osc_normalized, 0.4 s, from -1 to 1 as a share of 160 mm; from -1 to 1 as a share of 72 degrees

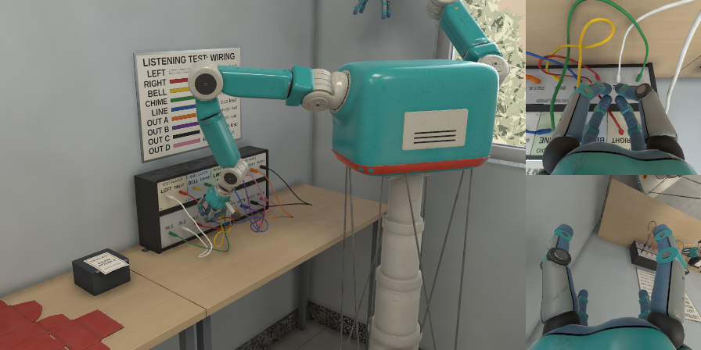R 482 -90 1517, 14 10 -98, -17 98 7, 126, tips 0 -73 123, 72 0 123, 0 72 123, -72 0 123. L 209 582 894, 51 34 -79, -85 29 -43, 11, tips 0 13 123, 12 0 123, 0 -12 123, -13 0 123. Base. Camera -1316 776 1485, 93 -23 -29, -24 -97 -1

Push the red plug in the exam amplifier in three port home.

[0.000, 0.000, 0.000, 0.000, 0.000, 0.000, -1.00, 0.000, 0.000, 0.000, 0.000, 0.000, 0.000, 0.000, 0.000, 0.000, 0.000, 0.000, 0.000, 0.264, -0.032, -0.298, 0.020, -0.035, -0.003, 0.82, 0.000, 0.000, 0.000, 0.000, 0.000, 0.000, 0.000, 0.000, 0.000, 0.000, 0.000, 0.000, 0.000, 0.000, 0.000]
